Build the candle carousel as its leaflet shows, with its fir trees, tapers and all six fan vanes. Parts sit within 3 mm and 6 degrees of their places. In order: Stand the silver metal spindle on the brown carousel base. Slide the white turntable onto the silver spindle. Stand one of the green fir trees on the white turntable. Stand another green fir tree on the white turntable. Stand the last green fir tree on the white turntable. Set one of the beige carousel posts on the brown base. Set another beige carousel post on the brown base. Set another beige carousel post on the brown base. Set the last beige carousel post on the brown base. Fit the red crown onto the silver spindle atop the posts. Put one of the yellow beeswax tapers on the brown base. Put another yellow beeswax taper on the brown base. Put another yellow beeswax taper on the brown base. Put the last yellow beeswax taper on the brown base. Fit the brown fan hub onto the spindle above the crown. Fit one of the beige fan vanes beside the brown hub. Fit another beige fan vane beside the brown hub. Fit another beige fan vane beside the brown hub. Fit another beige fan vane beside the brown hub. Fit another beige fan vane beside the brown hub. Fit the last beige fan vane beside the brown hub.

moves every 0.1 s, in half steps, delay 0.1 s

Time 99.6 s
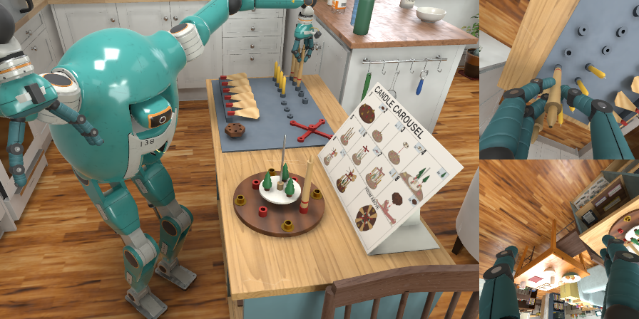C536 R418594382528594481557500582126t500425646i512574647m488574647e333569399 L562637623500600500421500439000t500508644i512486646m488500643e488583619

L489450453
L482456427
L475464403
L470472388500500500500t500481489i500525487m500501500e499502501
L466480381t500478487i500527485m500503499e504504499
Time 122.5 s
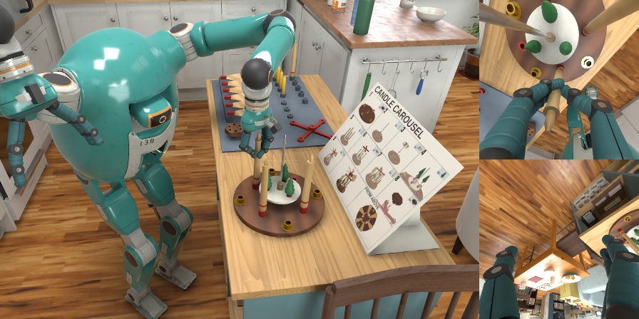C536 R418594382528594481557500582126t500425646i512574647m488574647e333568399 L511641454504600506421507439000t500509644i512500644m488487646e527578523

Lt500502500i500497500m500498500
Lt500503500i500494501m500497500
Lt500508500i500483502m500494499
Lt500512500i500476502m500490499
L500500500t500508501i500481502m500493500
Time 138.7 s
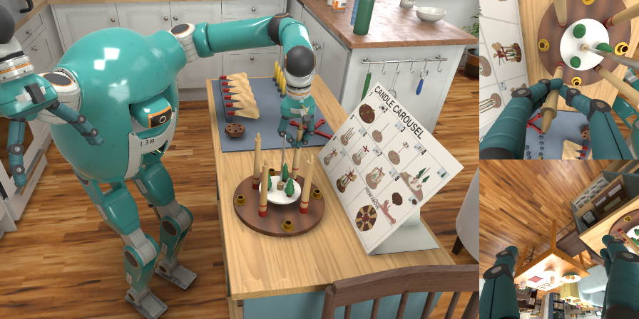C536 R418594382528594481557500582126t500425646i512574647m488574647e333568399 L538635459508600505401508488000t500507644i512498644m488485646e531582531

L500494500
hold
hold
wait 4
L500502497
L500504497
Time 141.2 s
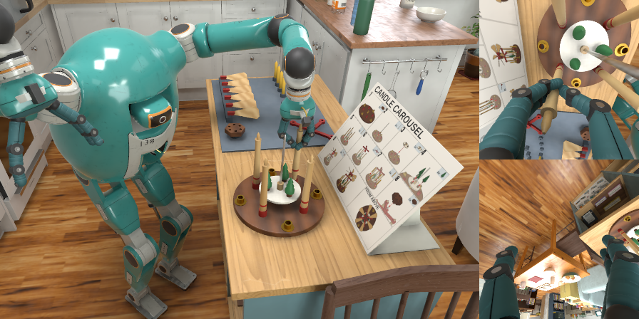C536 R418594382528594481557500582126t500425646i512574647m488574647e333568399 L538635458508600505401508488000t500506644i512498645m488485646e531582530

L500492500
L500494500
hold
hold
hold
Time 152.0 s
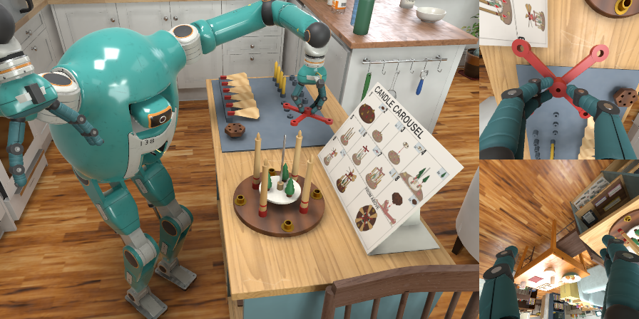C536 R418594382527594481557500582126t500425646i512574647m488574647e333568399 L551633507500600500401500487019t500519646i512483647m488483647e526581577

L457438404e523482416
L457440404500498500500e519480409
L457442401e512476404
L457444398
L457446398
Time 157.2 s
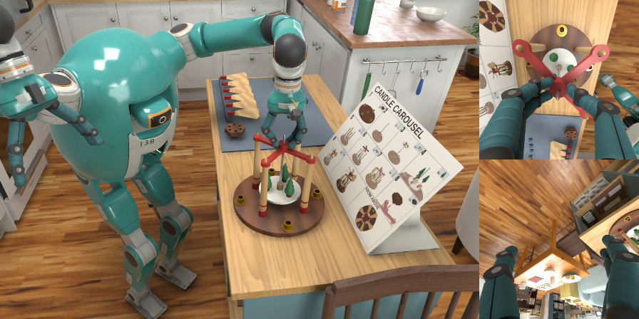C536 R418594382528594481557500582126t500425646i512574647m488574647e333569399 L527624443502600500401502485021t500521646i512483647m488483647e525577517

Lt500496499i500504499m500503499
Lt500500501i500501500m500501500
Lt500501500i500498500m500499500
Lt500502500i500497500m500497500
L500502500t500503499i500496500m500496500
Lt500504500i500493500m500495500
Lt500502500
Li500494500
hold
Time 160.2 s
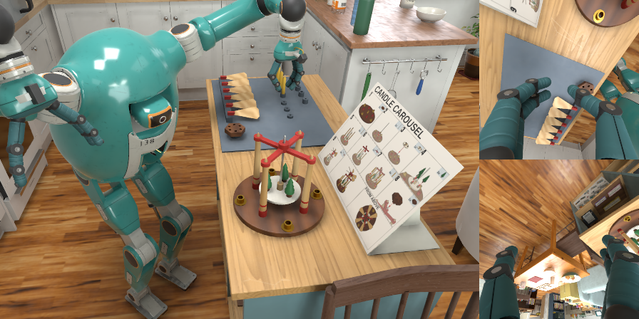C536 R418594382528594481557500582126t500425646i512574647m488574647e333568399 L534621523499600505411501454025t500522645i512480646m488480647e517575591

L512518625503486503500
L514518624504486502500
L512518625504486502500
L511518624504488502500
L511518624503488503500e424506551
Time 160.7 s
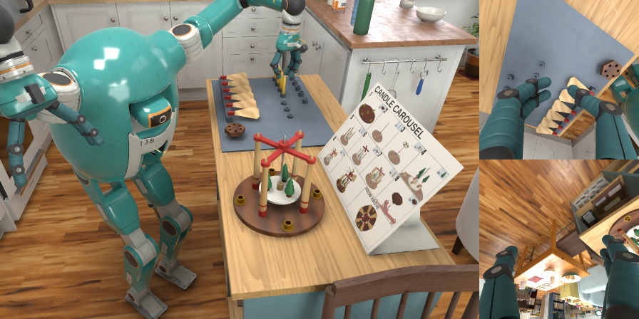C536 R418594382528594481557500582126t500425646i512574647m488574647e333568399 L537626557496600507418500443025t500522645i512480646m488480647e495575612

L514518624501486501500e429506541
L514518624501486501500
L511518624504486502500
L511518624504486502500
L511520624503486500500e461502514
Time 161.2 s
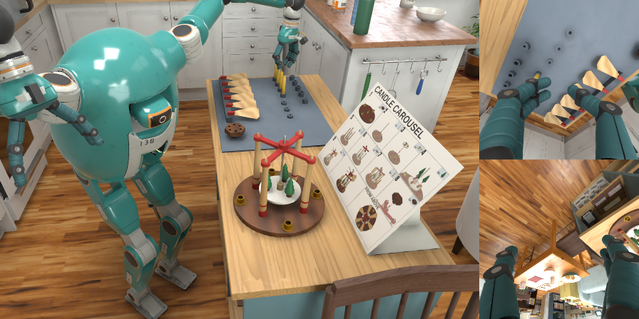C536 R418594382528594481557500582126t500425646i512574647m488574647e333568399 L541631594492599507427499431025t500522645i512480646m488480647e479574620

L509522625501486501500e470506512
L508524623503486503500e481504506
L504530619504486502500e490502504
L501536610504488502500e494502503
L498538592503490500500e499504501
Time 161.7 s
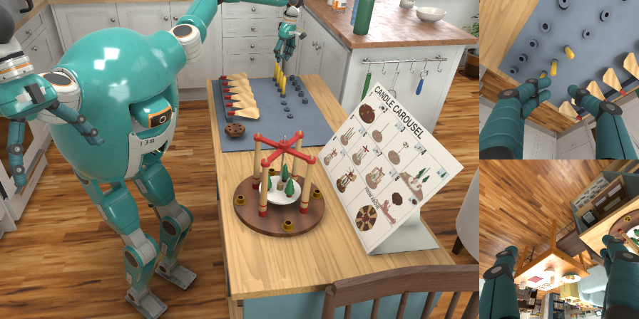C536 R418594382528594481557500582126t500425646i512574647m488574647e333568399 L542639624489599508436499423025t500522645i512480646m488480647e474576622

L497538568503490500500e503506500
L497530541
L498518518
L500508506500500500500
L500502500
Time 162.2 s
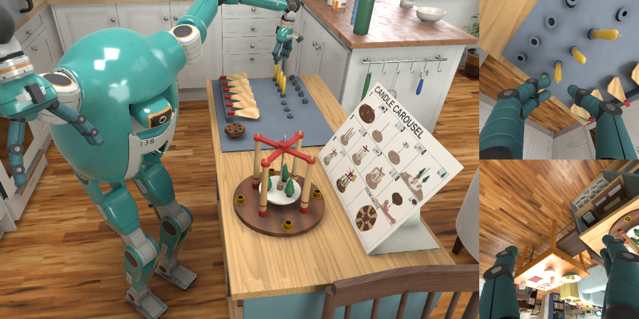C536 R418594382528594481557500582126t500425646i512574647m488574647e333568399 L541645634488599508439499421025t500522645i512480646m488480647e474577622

hold
hold
hold
L500506500
L499516499
L499530499501500499500
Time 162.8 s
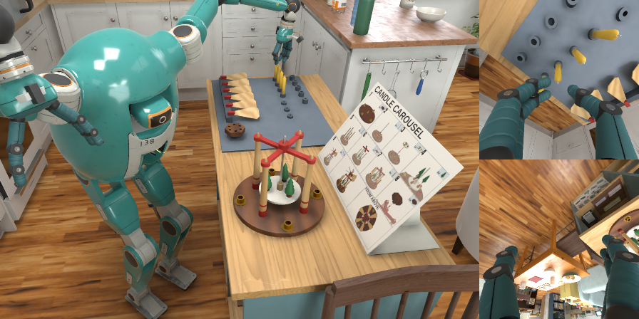C536 R418594382528594481557500582126t500425646i512574647m488574647e333568399 L541647634488599508439499421025t500522645i512480646m488480647e475577622

L499540499
L499544499
L500542500
L500530500500498500500
L500518500
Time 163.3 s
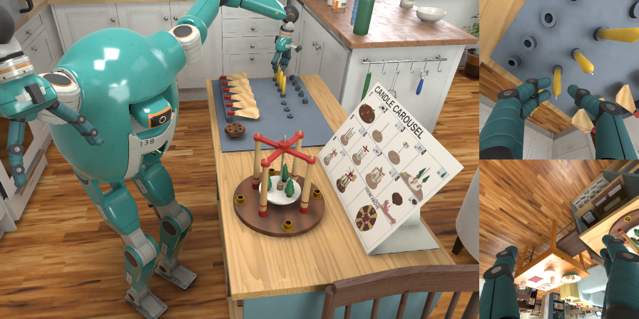C536 R418594382528594481557500582126t500425646i512574647m488574647e333568399 L541657634489599509440500420025t500522645i512480646m488480647e476578622

L500508500500500500500
hold
hold
Lt500496500i500503500m500505499
Lt500495500i500504500m500506499
Lt500495500i500504500m500506499
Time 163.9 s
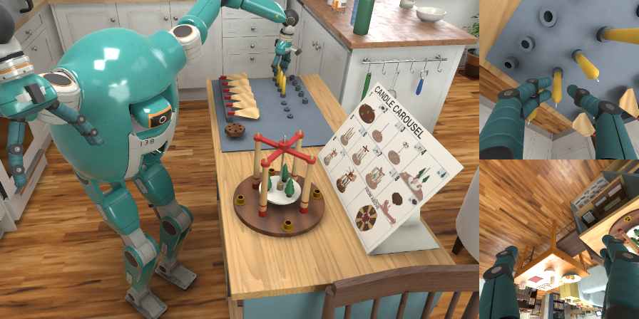C536 R418594382528594481557500582126t500425646i512574647m488574647e333568399 L541658634489599509440500420019t500519645i512482646m488483647e477578622

Lt500495500i500504500m500505500
Lt500495500i500504500m500504500
Lt500495500i500504500m500504500
Lt500495500i500504500m500505500
Lt500495500i500504500
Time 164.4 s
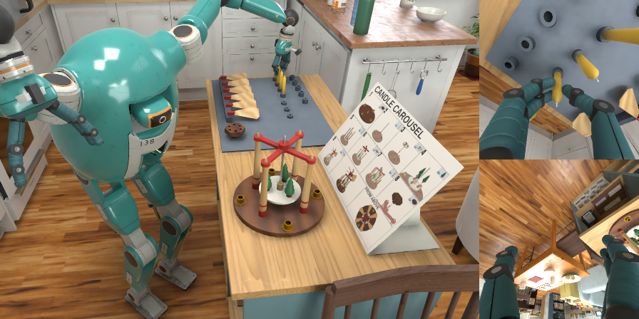C536 R418594382528594481557500582126t500425646i512574647m488574647e333568399 L541658634489599509440500420006t500512646i512487646m488489647e477578622

Lt500501500i500504500m500499500
Lt500498499i500501500m500502499
Lt500494497i500503498m500505498
Lt500491497i500504498m500507498
Lm500506498
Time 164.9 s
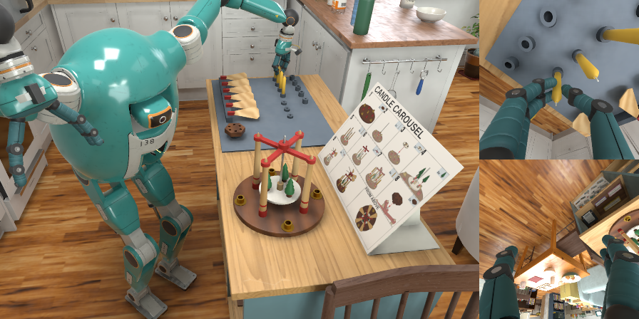C536 R418594382528594481557500582126t500425646i512574647m488574647e333568399 L541658634489599509440500420004t500510645i512489646m488490647e477578622

Lt500493497
Lt500494497
Li500505498
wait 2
L500494500
L500488500e494504503
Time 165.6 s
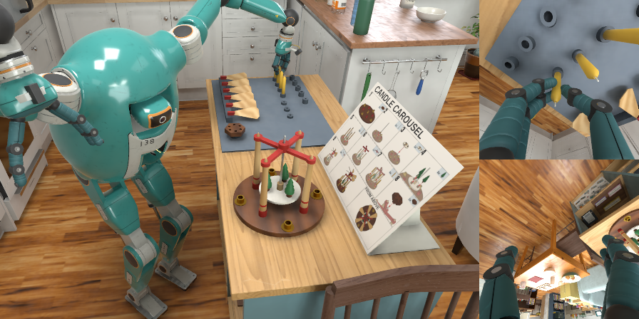C536 R418594382528594481557500582126t500425646i512574647m488574647e333568399 L541657634489599509440500420003t500510645i512489646m488490647e477578622

L500476500e493504504
L500464500
L500448497
L500434492
L500420476500502500500
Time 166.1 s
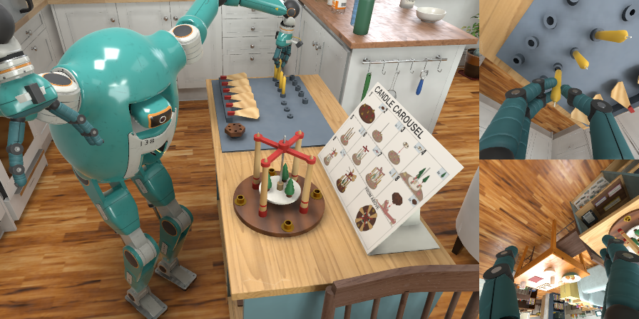C536 R418594382527594481557500582126t500425646i512574647m488574647e333568399 L541646633489599508440500420003t500510645i512489646m488490647e474576622

L499412457500504500500e489490500
L494418435500506500500t500493497i500506498m500506497e490492501
L486430415500506500500t500492497m500507497e493492498
L480448396500508500500i500507497e496494498
L476466386499510501500e503498497
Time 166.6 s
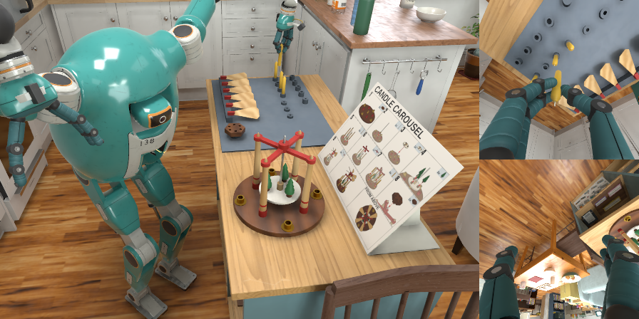C536 R418594382527594481557500582126t500425646i512574647m488574647e333569399 L538625610491599510434501425002t500509645i512489646m488491646e471574622

L474478380499512501500t500492496e511498498
L472486376499512501500e523500495
L472490376497512500500e531500493
L471494377499512501500e543500488
L469496376499512501500e555500479
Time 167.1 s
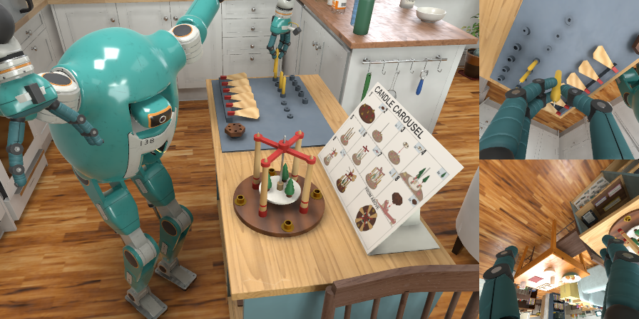C536 R418594382527594481557500582126t500425646i512574647m488574647e333568399 L531622581492599511427502432002t500509645i512489646m488491646e478573620

L471498374497510500500e566502474
L469498376497510500500e576504465
L469498376497512500500
L468502377499512501500
L467498378497512500500
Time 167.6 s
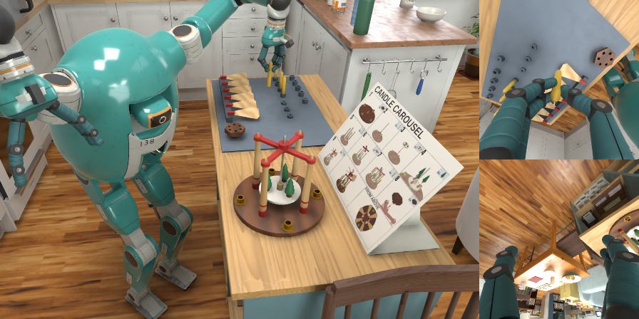C536 R418594382527594481557500582126t500425646i512574647m488574647e333569399 L523621547494599511420502440002t500509645i512489646m488491646e499574609

L464500378499514499500
L461502378499514499500e593504400
L459504380499514501500t500494498i500506498m500505498
L456504382499514501500t500493497i500507497m500506498
L455506384497514500500i500506498
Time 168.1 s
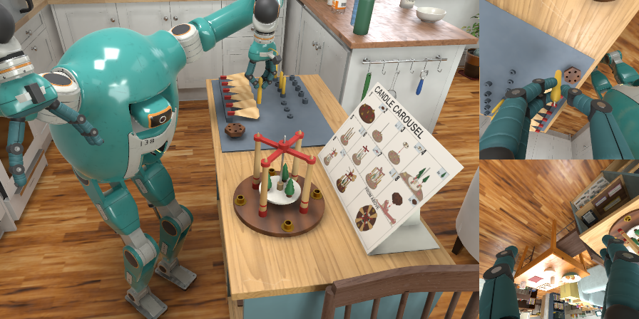C536 R418594382527594481557500582126t500425646i512574647m488574647e333568399 L512622514496599512413502451002t500510645i512489646m488491646e524576580

L455506384497514500500t500495498i500505498m500504499e543498367
L454508382499514499500
L454510382499514499500t500494498m500505498
L455512384497514500500t500493497i500506497m500506497
L458514384497516500500t500491496i500507497m500507497e494504375
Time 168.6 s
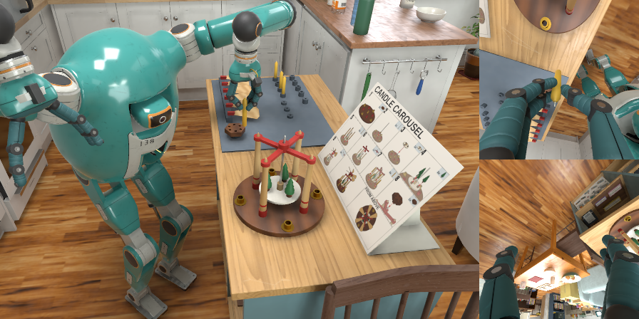C536 R418594382527594481557500582126t500425646i512574647m488574647e333568399 L500624482498599511407503463002t500510645i512489646m488491646e531577543

L465518383497516500500e482506378
L473524383497516497500m500506498e475512384
L487538386497518497500e473520400
L501546392496518498500
L518558410497516500500
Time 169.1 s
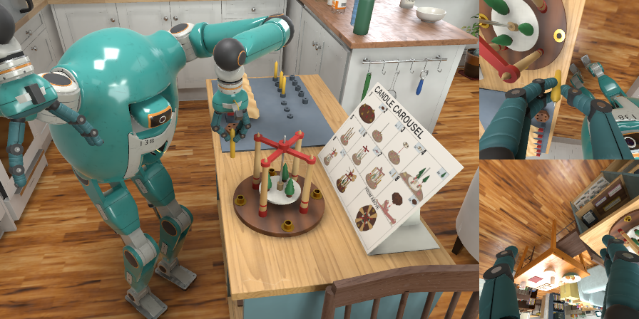C536 R418594382527594481557500582126t500425646i512574647m488574647e333568399 L494632451501599510403504478002t500510645i512489646m488491646e524581512

L528566430497514500500
L529564454497510500500
L522554474497506500500
L515538489499504499500
L506522497499502499500t500495498i500505498m500504498
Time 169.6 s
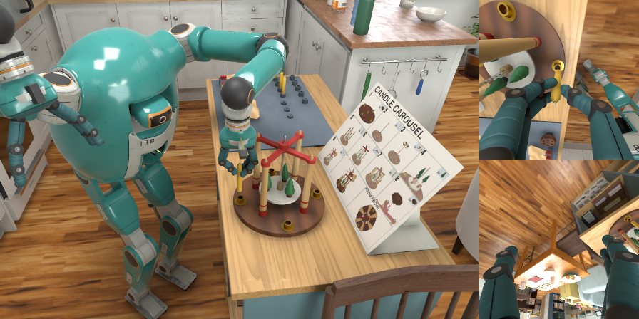C536 R418594382527594481557500582126t500425646i512574647m488574647e333568399 L500647439502600510401503486002t500510645i512489646m488491646e521590505

L501512501
L501508501
hold
hold
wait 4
L500504500501500501500
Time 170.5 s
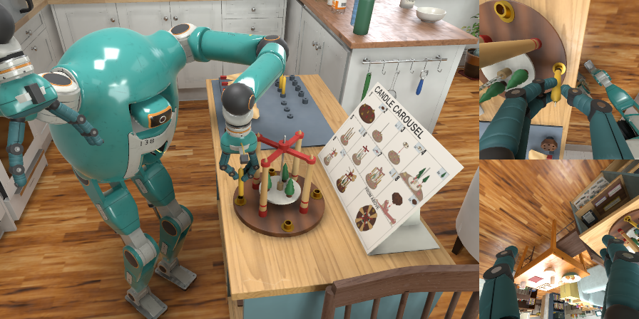C536 R418594382528594481557500582126t500425646i512574647m488574647e333568399 L500649439503600509401504486003t500510645i512489646m488491646e522591505

L499506499503500503500
L499510499
L499510499503502500500
L500512500
L500510500
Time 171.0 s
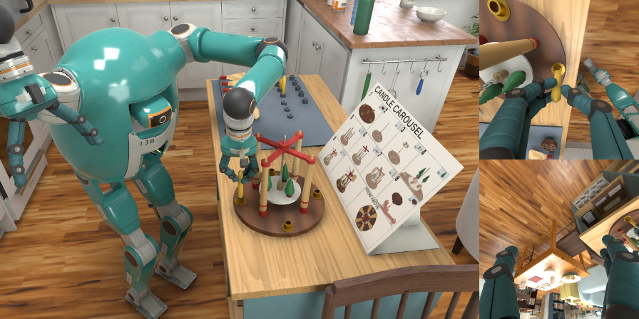C536 R418594382528594481557500582126t500425646i512574647m488574647e333568399 L500652439501599511401503487003t500510645i512489646m488491646e521592504

L500510500
L500510500
L500512500
L500512500
L500512500
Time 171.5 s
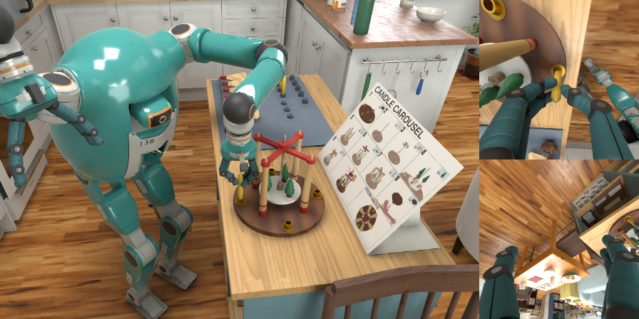C536 R418594382528594481557500582126t500425646i512574647m488574647e333568399 L500654439501599511401503487003t500510645i512489646m488491646e521594504

L500510500
L500508500
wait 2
Lt500496498i500503499m500503499
Lt500499500i500501500m500501500
Lt500501500i500499500m500499500
Lt500502500i500498500m500498500
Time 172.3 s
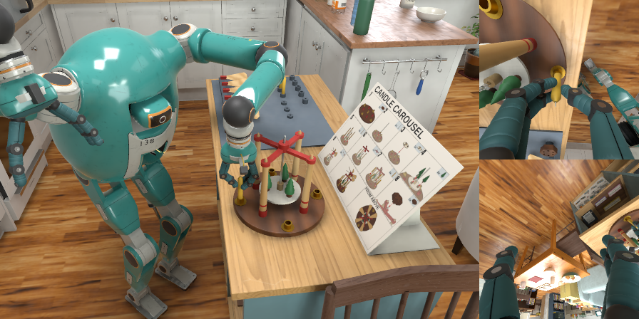C536 R418594382528594481557500582126t500425646i512574647m488574647e333568399 L500656439502599511401503487005t500511645i512488646m488490646e521595503

Lt500503500i500497500m500497500
Lt500504500i500496500m500495500
Lt500509500i500490500m500489500
Li500489500m500488500
hold
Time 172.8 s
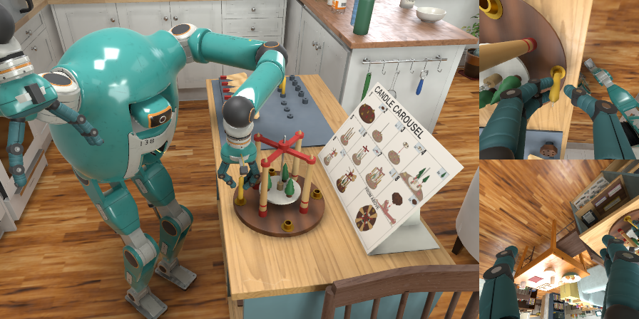C536 R418594382528594481557500582126t500425646i512574647m488574647e333568399 L500656439502599511401503487022t500519645i512479646m488481646e521595503

Li500499500m500498500
Lt500501500i500503500
Lm500502500
hold
hold
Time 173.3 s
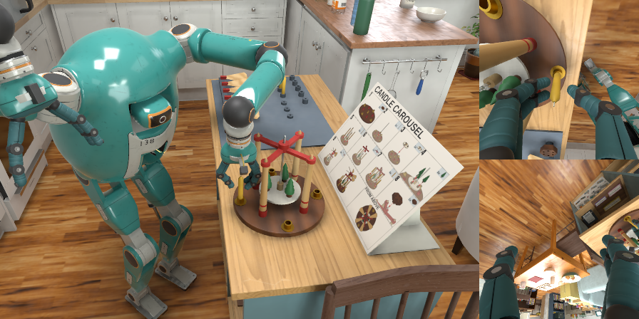C536 R418594382528594481557500582126t500425646i512574647m488574647e333568399 L500656439501599511401503487025t500521645i512479646m488479646e521595503

hold
L500494500
L500484500
L500470500
L497456503500498500500
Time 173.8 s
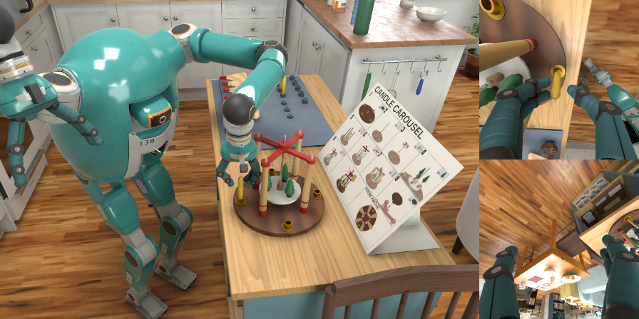C536 R418594382528594481557500582126t500425646i512574647m488574647e333568399 L500652439502599511401503487025t500521645i512480646m488479646e521593504

L488440511501492501500
L477430522501486501500
L467432544500478500500
L466436569500472500500
L479448595501468501500e530462576
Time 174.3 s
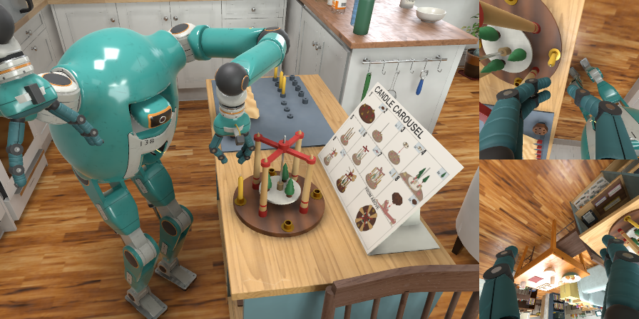C536 R418594382528594481557500582126t500425646i512574647m488574647e333568399 L492634451499599511405503469025t500521645i512480646m488479646e524583510

L497462612501466501500
L518478620503466503500
L535488623503468503500
L546494624501468501500
L550498622501468501500e507496649
